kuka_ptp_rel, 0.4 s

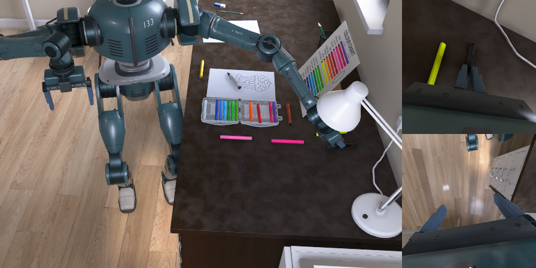R joints 114 52 -88 108 -69 105 -120, 400 -221 1064, -1 -1 -100, 0 100 -1, 110. L joints 78 58 -111 42 68 -57 -91, 482 717 773, 2 61 -79, 100 -5 -1, 10. Torso joints 329. Base. Camera 1496 -50 1937, -70 16 -70, 21 98 1

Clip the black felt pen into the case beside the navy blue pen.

R: PTP_REL {A1 0.01, A2 0.09, A3 0.01, A4 0.07, A5 0.01, A6 0.00, A7 -0.01}
L: PTP_REL {A1 3.94, A2 3.03, A3 -0.06, A4 6.42, A5 -2.65, A6 -4.74, A7 2.89}
L: GRIP(7.0)
